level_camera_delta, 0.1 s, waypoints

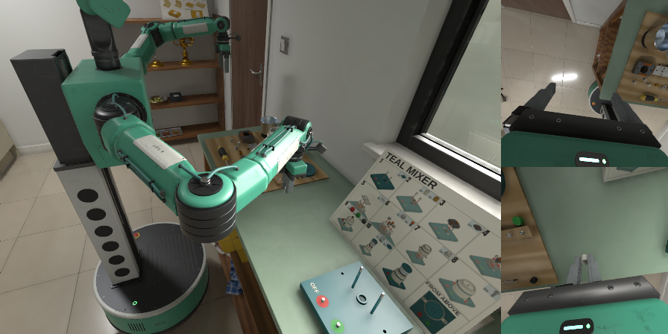R 134 516 636, 0 100 1, 35 1 -94, 13. L -138 334 1442, 0 100 0, 35 0 -94, 110. Base. Camera 647, 1 57 82, 100 -3 0

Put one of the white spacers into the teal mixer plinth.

R537491432499500499497 L500500500500500500500 B500500500
